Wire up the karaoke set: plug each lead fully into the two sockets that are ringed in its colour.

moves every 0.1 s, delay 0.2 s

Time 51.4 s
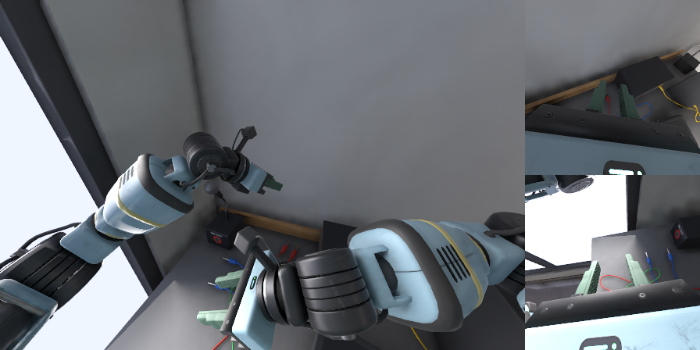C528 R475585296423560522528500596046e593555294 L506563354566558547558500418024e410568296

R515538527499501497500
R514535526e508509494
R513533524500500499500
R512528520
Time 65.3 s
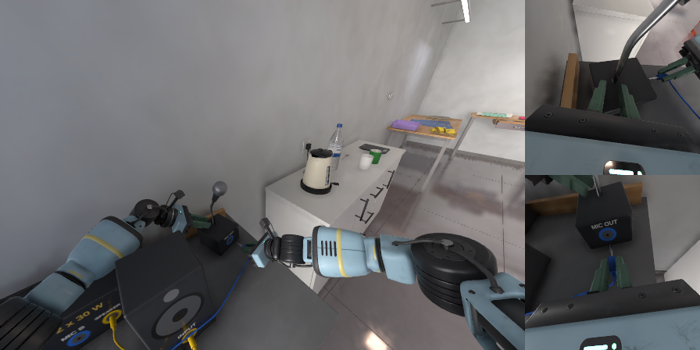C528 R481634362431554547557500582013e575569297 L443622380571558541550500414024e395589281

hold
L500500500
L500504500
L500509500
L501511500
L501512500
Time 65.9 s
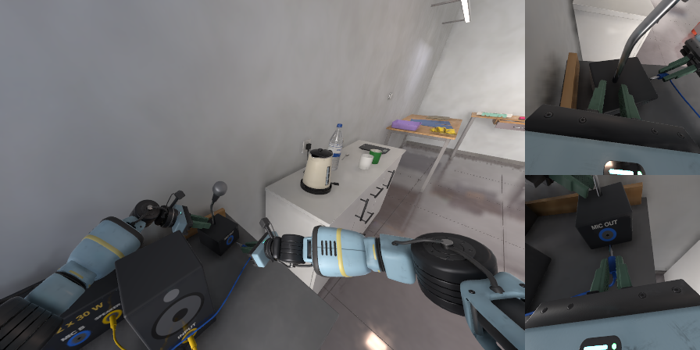C528 R481634362431554547557500582013e575569298 L443623380570558541550500414024e395589281

L499516499
L498519499
L499520498
L499520498
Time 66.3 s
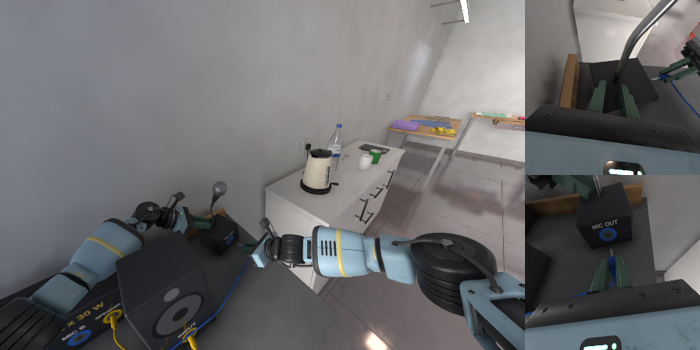C528 R481634362431554548557500582013e575569298 L444624381572555542551501414024e396590282

hold
hold
R493499506
R487499511 L498522498
R485499512 L498524498
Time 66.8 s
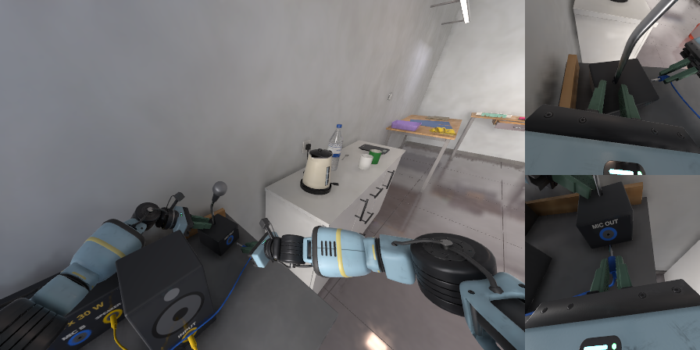C528 R481634362431554547557500582013e575569298 L444624381572554543551500414024e396590282

R488500510 L498525498
R492502507
R494505505 L499526498
R496506504
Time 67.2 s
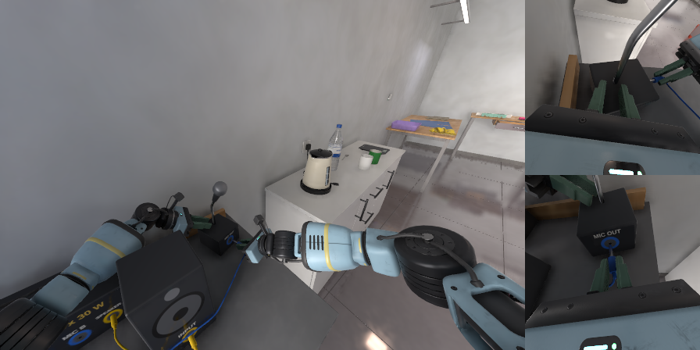C528 R475633366431554547556500583013e567566300 L444624381573553543551500414024e396590282

R496505505
R495503505 L498527497
R495502506
R495501505
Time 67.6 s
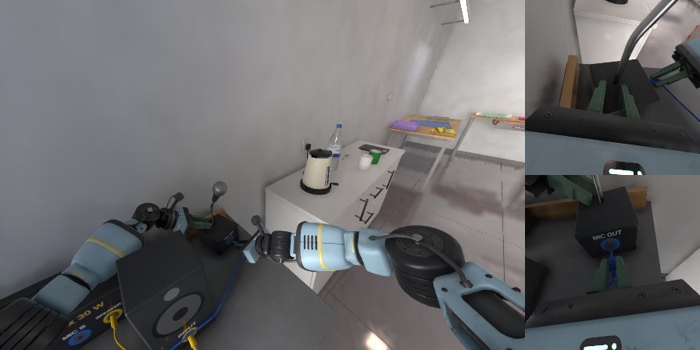C528 R473635367431554547557500582013e564567300 L444624381573553543551500414024e396590282

R495501505
hold
hold
hold
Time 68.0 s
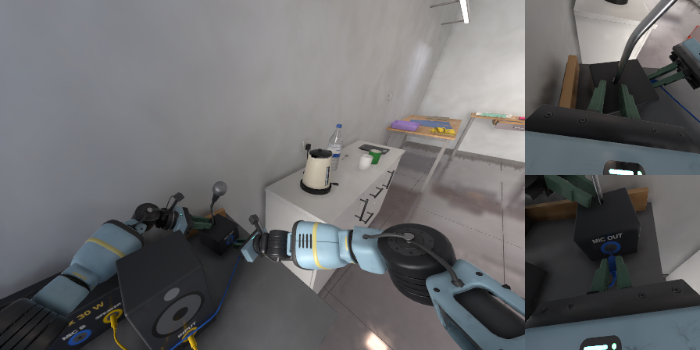C528 R472635368431554548557500582013e560566301 L444623381573553543551500414024e396590282

hold
R499501503
R498502504
hold
R498503504
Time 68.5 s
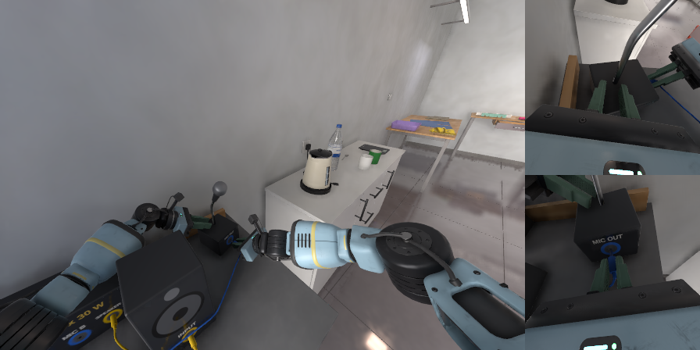C528 R471635368431554548557500582013e560566301 L444623381573553543551500414024e396591282

hold
hold
R494503506
R490503510
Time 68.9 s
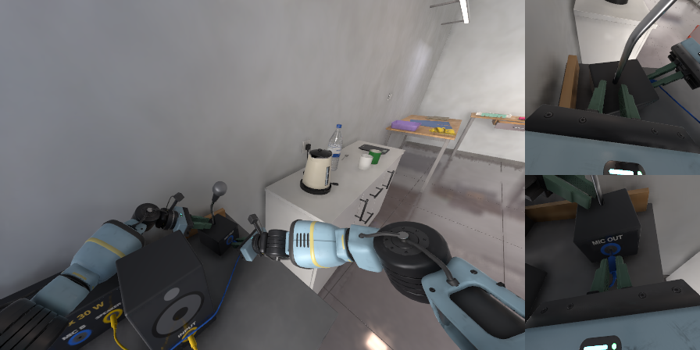C528 R471635369431554548557500582013e559565301 L444624381573553543551501414024e396591282

R488503511 L498528498
R487502512
R486503513
R484502514
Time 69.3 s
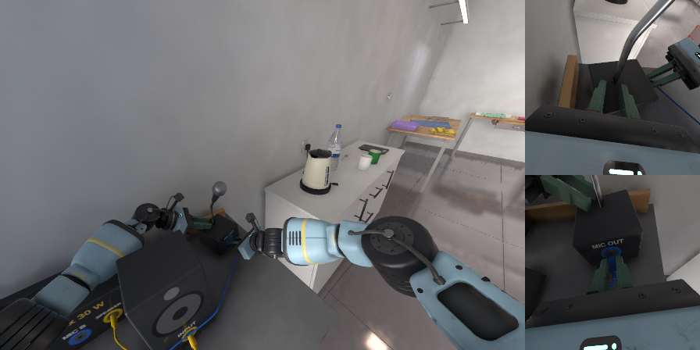C528 R469635370431555547556500583013e553562302 L444624382573553543551501414024e396591282

R488502512 L497529499
hold
hold
hold
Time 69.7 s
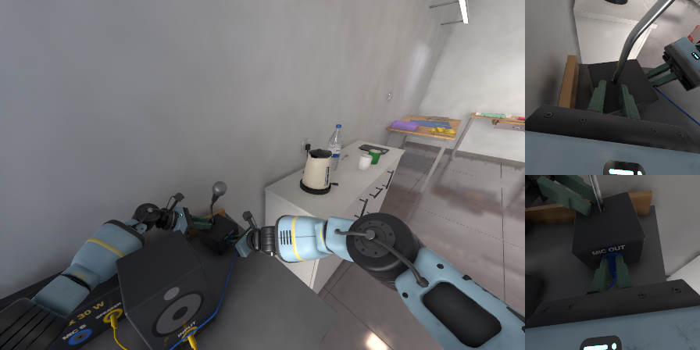C528 R466635372431555547556500583013e546560302 L444624382573553543551501414024e396591282

R497503505501500501519 L497518498
R501502502 L497506498
R502503501 L497495499
R502499500 L498484498
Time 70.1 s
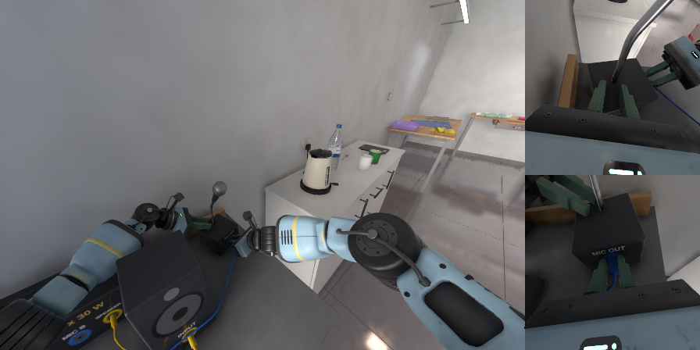C528 R467635372431555547556500583026e547560301 L444623380572555543551500414024e396590281

R505491497 L495468494500498501500
R509481493500501500500 L489462488499496501500
R515470491500502500500e542496501 L484461482499495501500
R519463489500503501500e546492499 L481462478499494501500
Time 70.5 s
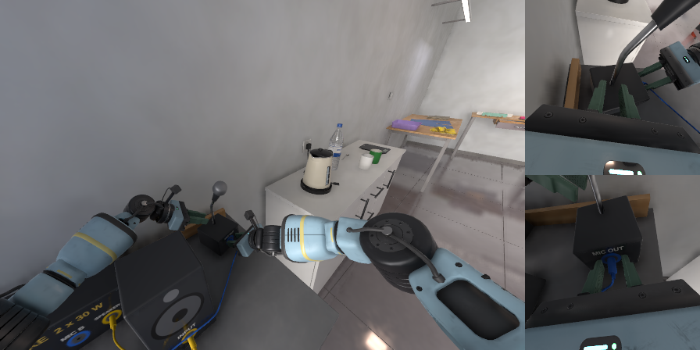C528 R469632370431554547557500582032e553561300 L442614378570557543552500415024e391587279

R523457489500505501500 L479462475499493500500
R524456488500506500500 L478463474499494500500
R526455489500506500500 L479465475499494500500
R527456489500507500500e534478492 L480467477499494500500
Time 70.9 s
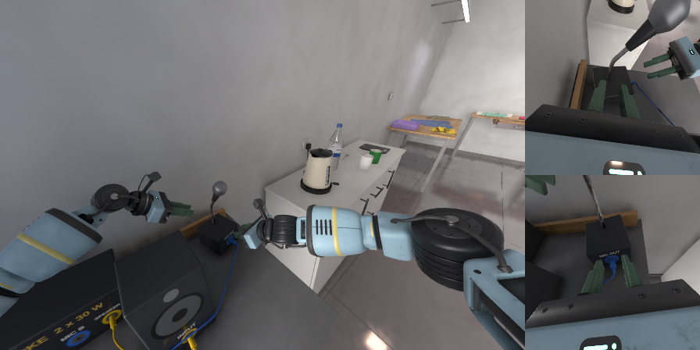C528 R477615366434554552562500579032e572557300 L434597368565558549560500420024e377582271

R528457489500507500500e530475491 L483472480499495500500
R527457489500507500500e528475489 L486476484500496500500
R527456489499508500500e525473488 L489481488500497500500
R528457489499508499500 L492488491499498501500
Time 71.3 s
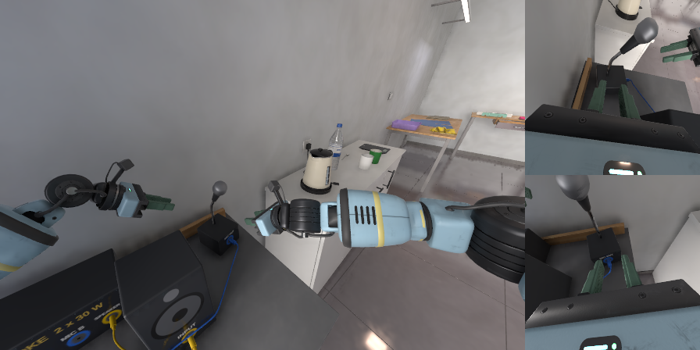C528 R489595361439554558569499572032e588549296 L426583359560559554567499426024e367575262

R527458489500507499500 L496495495
R526460490500507500500 L499498499500499500500
R522465491499506500500e516477486
R518472493499505500500e512479488
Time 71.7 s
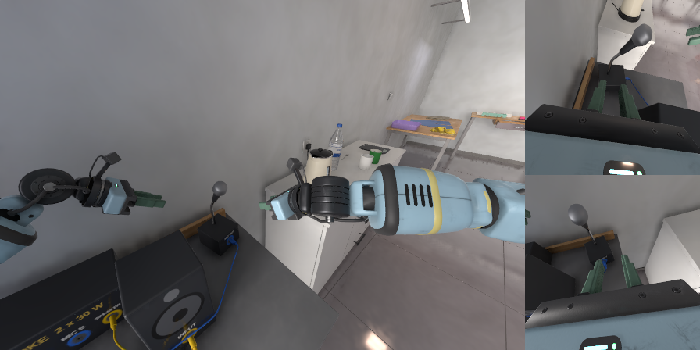C528 R501576356447554565577499564032e598538291 L423578355558560555569499428024e363572258

R514478495500504500500
R511485496500503499500
R505492498
hold
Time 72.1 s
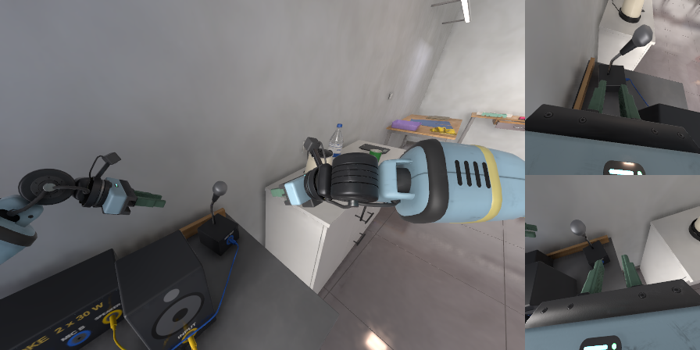C528 R508564353451555568581500558032e605530285 L423578356558560555569499428024e363572258

hold
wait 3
R501500499
hold
R501499499
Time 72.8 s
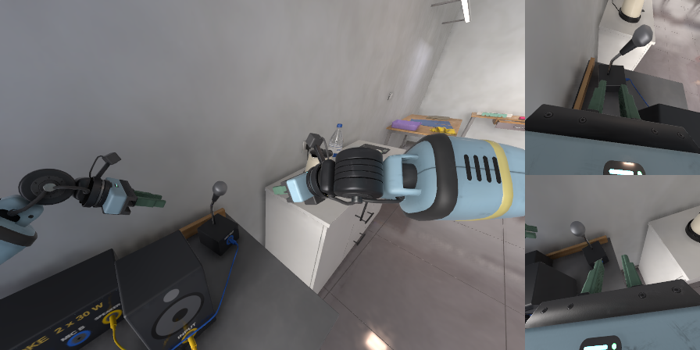C528 R509563353452555568582499558032e605528284 L423578356558560555569499428024e363572258

hold
hold
hold
B500500502
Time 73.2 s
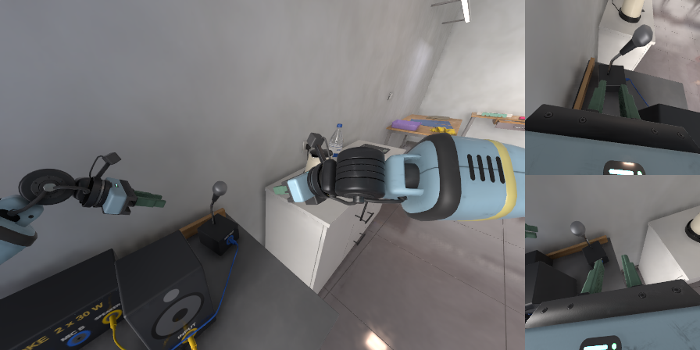C528 R509562352452555568582499558032e606528284 L423578356558560555569499428024e363572258

B500500507
B500499516
B501498526
B501497535
B501496543
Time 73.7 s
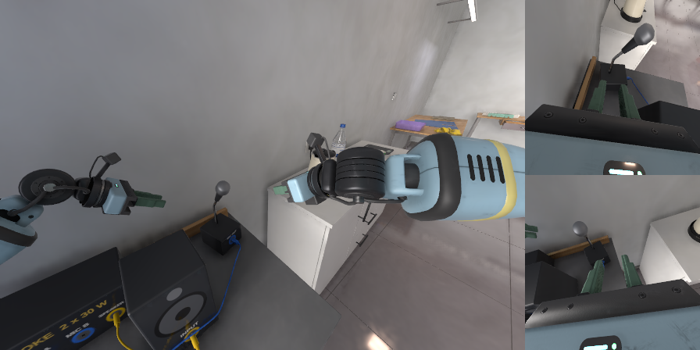C528 R509562352452555568582499558032e606528284 L423578356558560555569499428024e363572258

B501495550
B502495558
B502495563
B502494569
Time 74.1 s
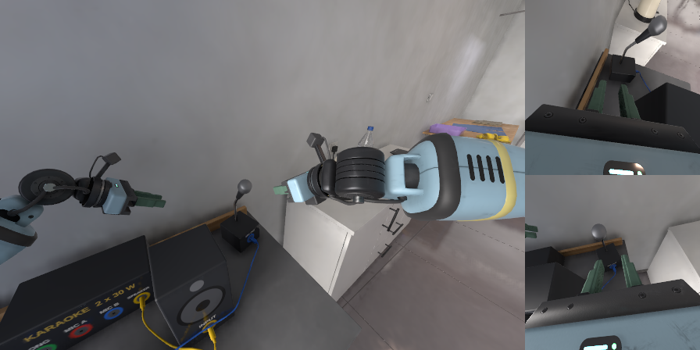C528 R509563352452555568581499558032e606528284 L423578356558560555569499428024e363572258

B502494574
B502494577
B503493579
B503493582
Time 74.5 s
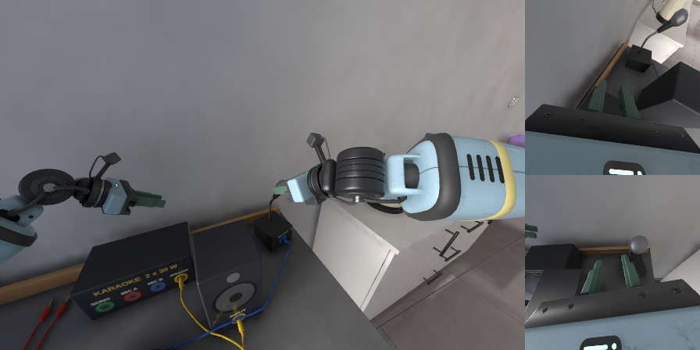C528 R509563352452555568581499558032e606528284 L423578356558560555569499428024e363572258

B503493583
B502493582
B502493579
B502494577
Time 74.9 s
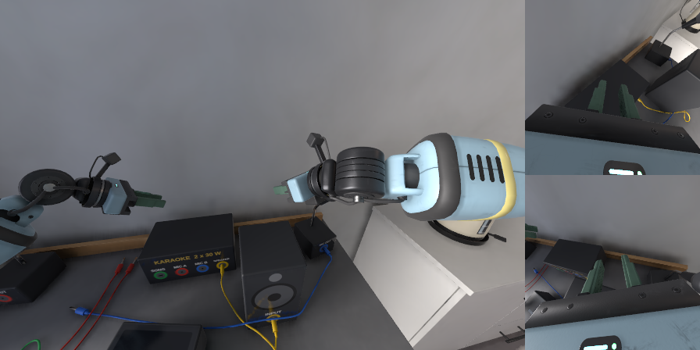C529 R509563352452555568582499558032e605528284 L423578356558560555569499428024e363572258

B502494573
B502494569
B502495563
B502495556
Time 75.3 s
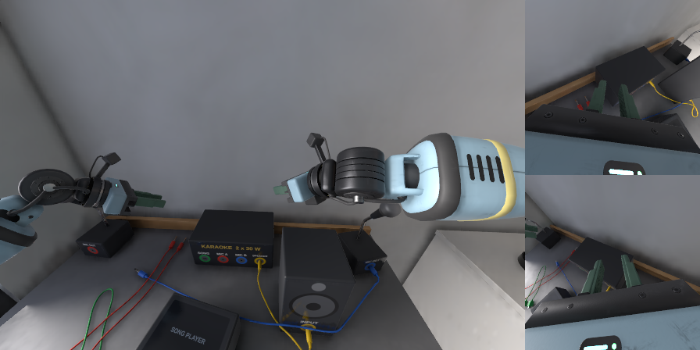C528 R509563352452555568582499558032e606528284 L423578356558560555569499428024e363572258

B502496550
B501496543
B501497535
B500498526
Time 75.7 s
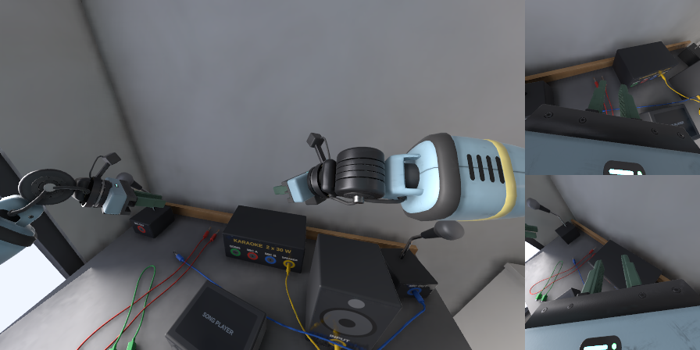C528 R509563352452555568582499558032e606528284 L423578356558560555569499428024e363572258

B500499517
hold
hold
hold
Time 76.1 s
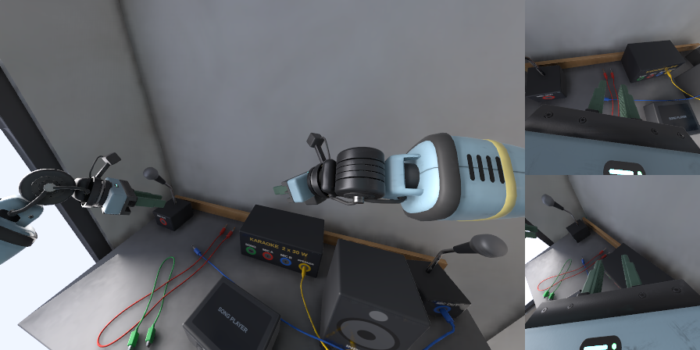C528 R509563352452555568582499558032e606528284 L423578356558560555569499428024e363572258

hold
hold
L505508504500498500500
L511517510499495501500
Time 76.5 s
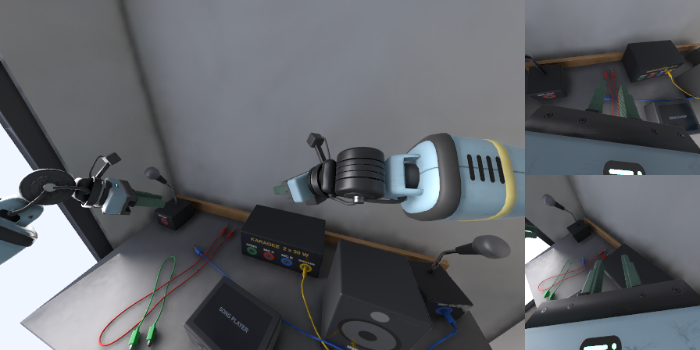C528 R509563352452555568582499558032e606528284 L423578356558560555569499428024e363572258

L516526515499492501500
L519531519499490501522
L523537521498489501500
L524538522498488502500
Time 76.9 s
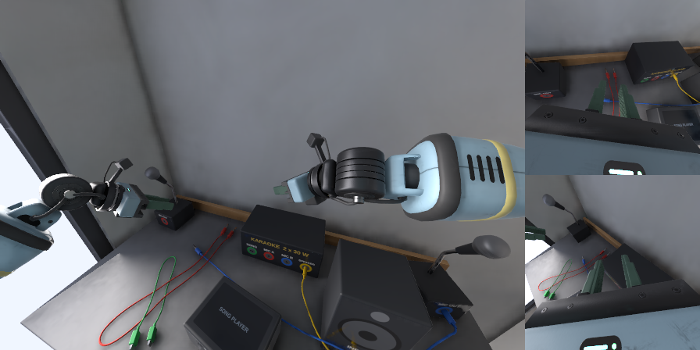C528 R509563352452555568582499558032e606528284 L427585359554561559574499433024e366574261

L524539522498488502500
L524538522499488502500
L524539522499488501500
L524539521498488501500
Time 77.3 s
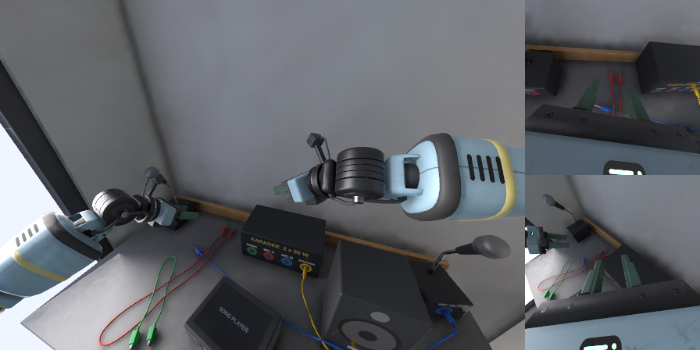C528 R509563352452555568582499558032e606528284 L437601369542563565584499446046e375582268

L522539520498489501500
L520536519498490501500
L515533515499493501500
L511529512499495501500
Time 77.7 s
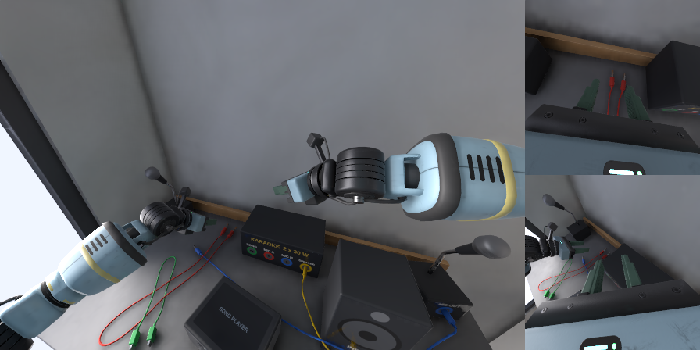C528 R509563352452555568582499558032e606528284 L447618378530566569592500461046e389591276

L506524509
L504517506500499500500
L501509502
hold
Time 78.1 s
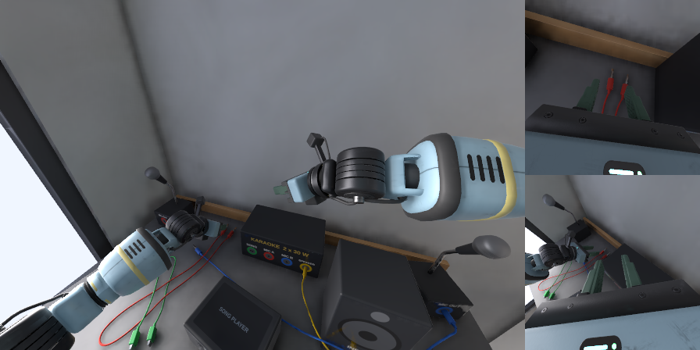C528 R509563352452555568582499558032e606528284 L453630383524567570595500468046e400595279

hold
hold
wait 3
L502507506500499500485
L503513511
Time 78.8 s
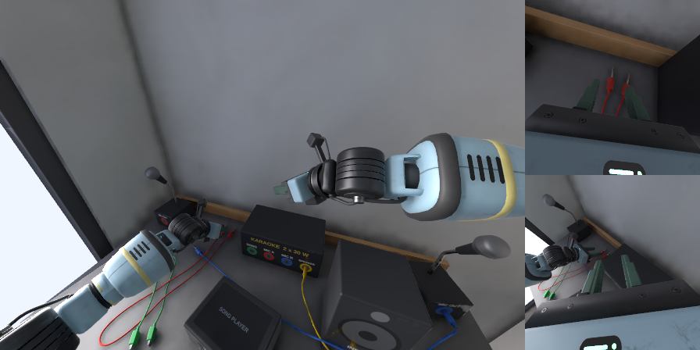C528 R509563352452555568582499558032e606528284 L453632384523567570595500469046e401596279

L505517512500499500500
L504517511
L502516507500499500500
L500511503
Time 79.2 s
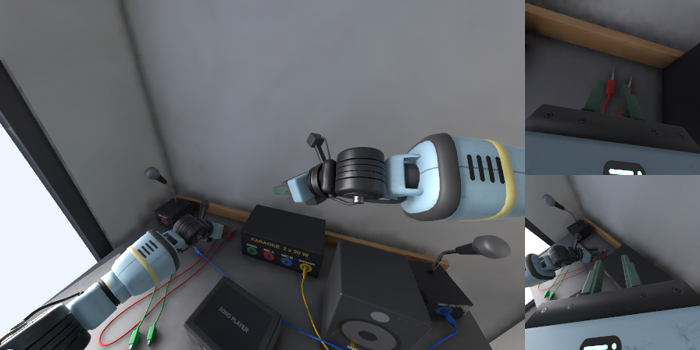C528 R509563352452555568582499558032e606528284 L454637388523567571595500470031e405596281

L501506501
L500502500
hold
hold
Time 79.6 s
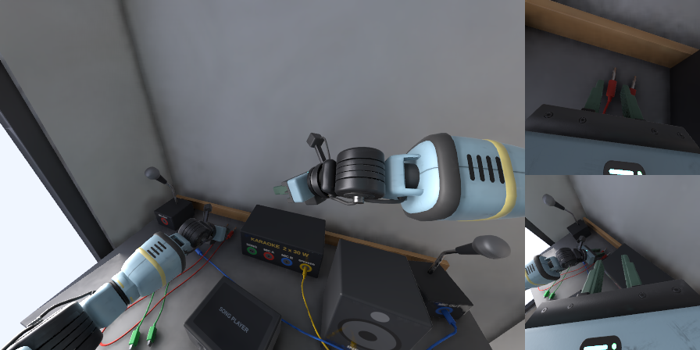C528 R509563352452555568582499558032e606528284 L455642390522567571596500470031e409597282

hold
L500502500
L500504500
L500505500
L500504500
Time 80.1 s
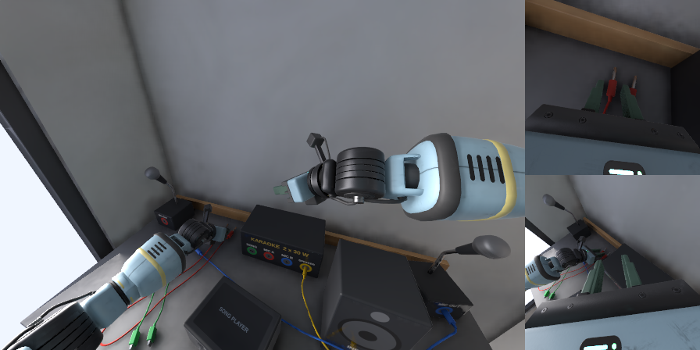C528 R509563352452555568582499558032e606528284 L455643390522567571596500471031e409597282

L500504500
L500506500
L500500500
hold
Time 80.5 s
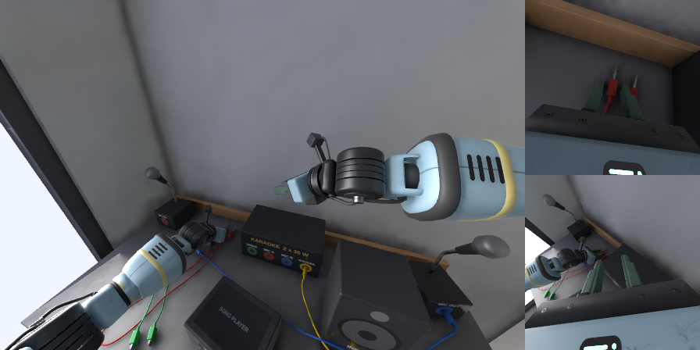C528 R509562352452555568582499558032e606528284 L455643390522566571596500471031e409598282

hold
hold
hold
hold
L501500500500500500469
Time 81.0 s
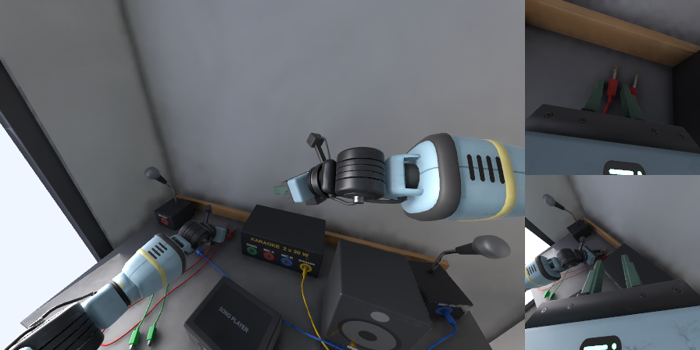C528 R509563352452555568582499558032e606528284 L455643390522567571596500471031e409598282

hold
hold
hold
hold
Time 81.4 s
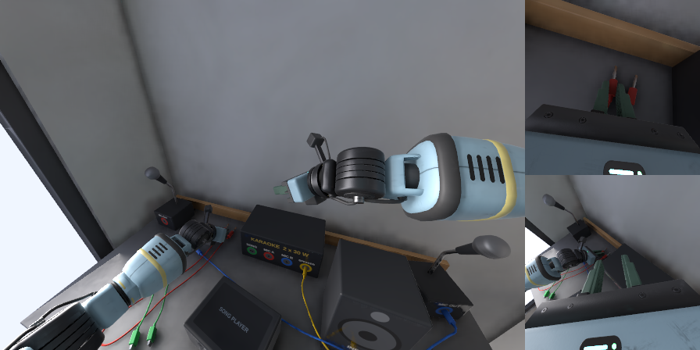C528 R509563352452555568582499558032e606528284 L455643390522567571596500471013e409598282

hold
L500489500
L500476499
L501463498501501500500
L503455496501502500500
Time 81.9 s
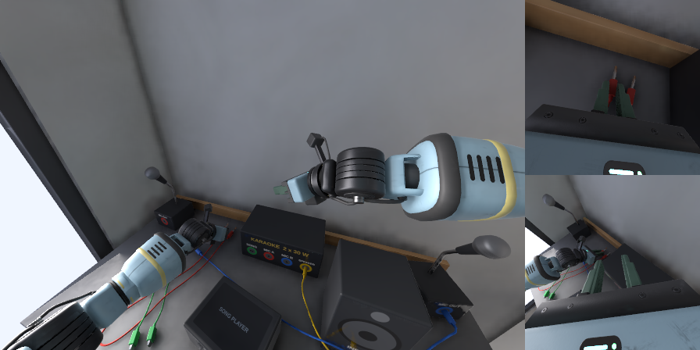C528 R509563352452555568582499558032e606528284 L455640389522567571596500471013e409597282

L504449494501502500500
L505447491501503499500
L506446490501503499500
L506447490501503500500
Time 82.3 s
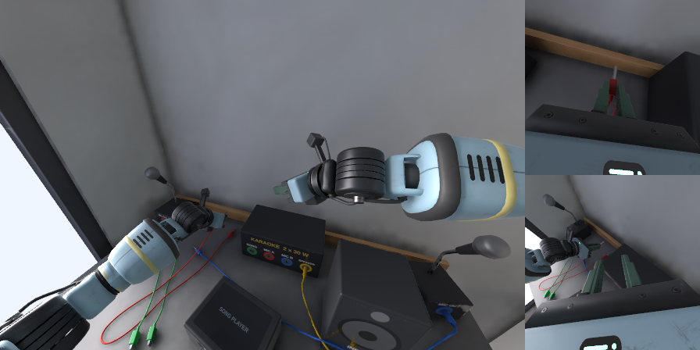C528 R509563352452555568581499558032e606528284 L456620387524566572595500468013e403593283

L506446490502503500500
L507447490502504499500
L507447489501504499500
L506447489501503499500
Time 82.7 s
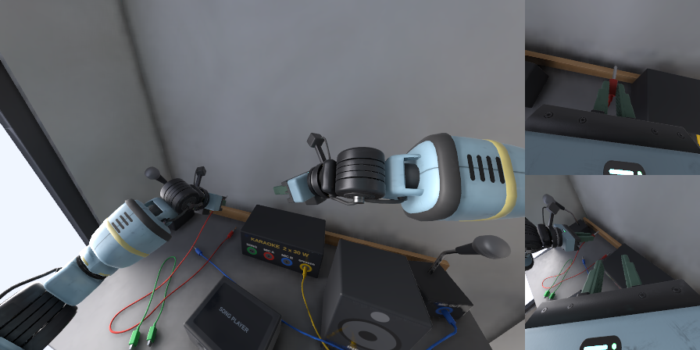C528 R509563352452555568582499558032e606528284 L459597383527564572593501464013e399586285

L506447489502503499500
L507447489502504499500
L507447490501504499500
L507446489501504499500
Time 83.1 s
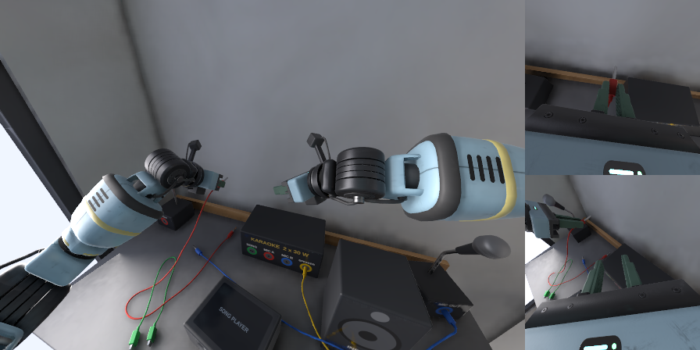C528 R509563352452555568582499558032e606528284 L461574378532562572591500459013e397577288

L507447489501503499500
L507447489502503499500
L507448489502503499500
L506451489501503499500
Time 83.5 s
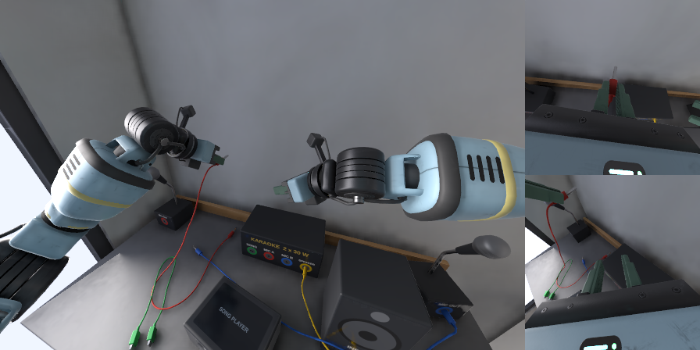C528 R509563352452555568582499558032e606528284 L464551374536560571589500455013e399566292

L505457491501503500500
L504464493501503500500
L504473494501502499500
L502481496
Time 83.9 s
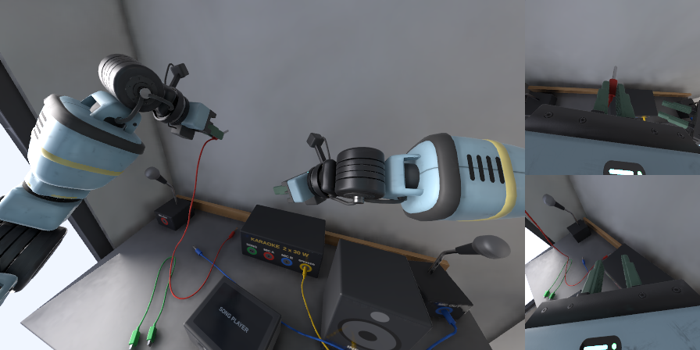C528 R509563352452555568582499558032e606528284 L467531369540558571587500451013e402554295

L501490498
hold
hold
hold
